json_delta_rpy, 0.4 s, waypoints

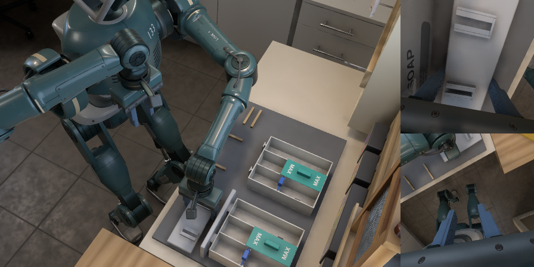R 298 -139 343, 0 1 -100, 0 -100 -1, 38. L 458 -106 24, 1 0 -100, -97 -24 -1, 74. Base. Camera 810 -496 1108, -40 44 -81, 73 68 0

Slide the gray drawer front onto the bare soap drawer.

{"right": {"position": {"x": 0.0, "y": 0.1, "z": 0.2}}, "left": {"position": {"x": -9.6, "y": 15.0, "z": 64.9}, "rotation": {"roll": -3.9, "pitch": 4.7, "yaw": 6.5}, "grip": 0.59}, "base": {"forward": -0.1, "left": 0.0, "turn_left": 0.0}}
